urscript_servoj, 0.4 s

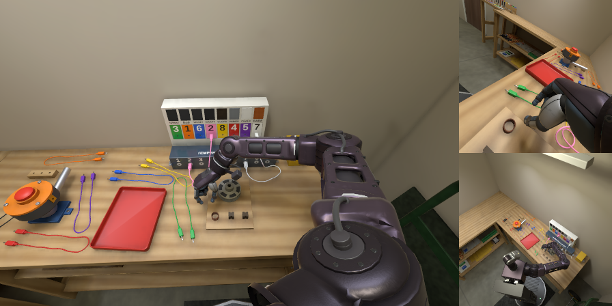R joints 51 62 -72 99 106 -53 -38, 412 -182 88, -26 12 -96, 44 90 0, 13, tips 13 22 105, 13 57 105, 5 36 62, -8 34 55, -18 33 50. Torso joints 760. Base. Head -37 46. Camera 115 -52 637, 56 -42 -72, -60 -80 0
servoj([0.8938, 1.0827, -1.2576, 1.7257, 1.8586, -0.9305, -0.6712])
rq_move(215)
set_thumb([0.013, 0.022, 0.105])
set_index([0.013, 0.057, 0.105])
set_middle([0.005, 0.036, 0.062])
set_ring([-0.008, 0.034, 0.055])
set_little([-0.018, 0.033, 0.050])
set_torso([0.760])
set_base([0.000, 0.000, 0.0000])
set_head([-0.6441, 0.8029])

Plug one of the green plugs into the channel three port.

servoj([0.8580, 0.7779, -1.2636, 1.3605, 2.0380, -1.1276, -0.7412])
rq_move(216)
set_index([0.013, 0.058, 0.105])
set_middle([0.005, 0.037, 0.062])
set_little([-0.018, 0.033, 0.049])
